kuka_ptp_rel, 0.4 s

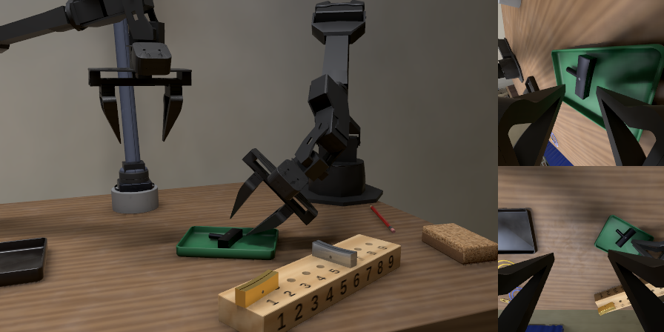R joints 62 37 41 3 105 60, 289 -14 197, -6 -1 -100, -4 100 -1, 66. L joints 32 18 115 57 56 -38, 313 143 43, -29 -64 -71, 42 58 -69, 38. Camera 1049 -109 292, -92 33 -19, 34 94 -1

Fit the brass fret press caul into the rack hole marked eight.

L: PTP_REL {A1 -0.75, A2 -6.03, A3 -8.12, A4 -12.25, A5 2.54, A6 7.98}
L: GRIP(37.8)
